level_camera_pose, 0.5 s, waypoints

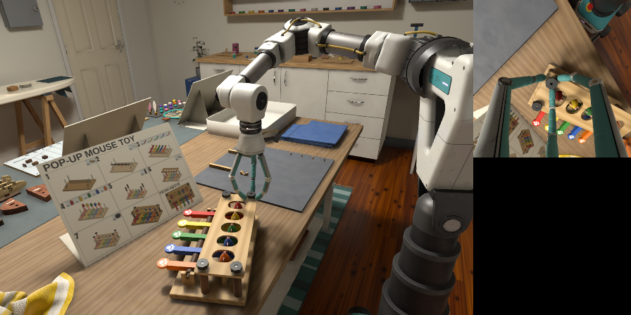R 24 504 784, -1 100 0, -17 0 -99, 30, tips 0 -22 199, 17 10 199, -18 12 199. Base. Camera 612, -2 44 90, 100 4 0
R506626446499600500483500401030t500500500i500500500m500500500 B500500500

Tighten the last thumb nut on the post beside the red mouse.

R506625446499600500591501459036t500497500i504502500m498501500
